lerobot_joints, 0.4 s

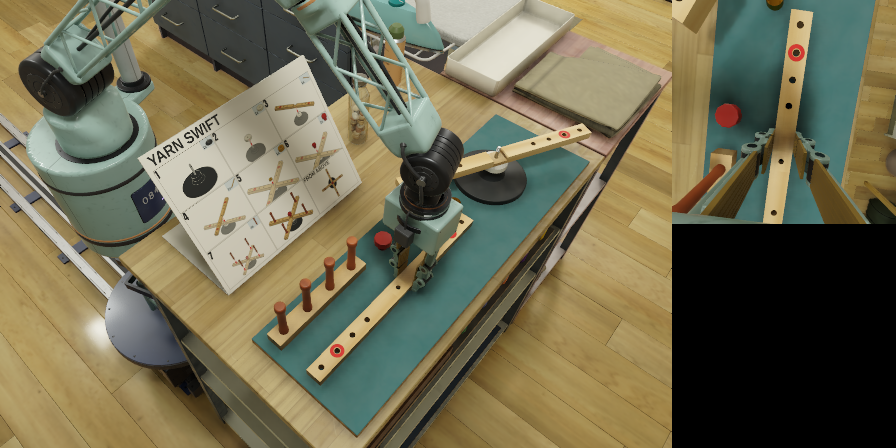R joints 2 45 96 0 39 -73, 851 -34 44, 0 0 -100, 95 -32 0, 35. Torso joints 254. Base. Camera 950 -652 995, -25 56 -79, 92 40 0
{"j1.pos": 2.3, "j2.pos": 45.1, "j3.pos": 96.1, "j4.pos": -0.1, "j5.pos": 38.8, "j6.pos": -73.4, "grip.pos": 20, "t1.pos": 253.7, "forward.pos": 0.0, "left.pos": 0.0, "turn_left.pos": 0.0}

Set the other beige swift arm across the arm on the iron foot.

{"j1.pos": 2.3, "j2.pos": 44.5, "j3.pos": 96.0, "j4.pos": -0.1, "j5.pos": 39.5, "j6.pos": -73.3, "grip.pos": 14, "t1.pos": 253.7, "forward.pos": -0.2, "left.pos": 0.1, "turn_left.pos": 0.0}
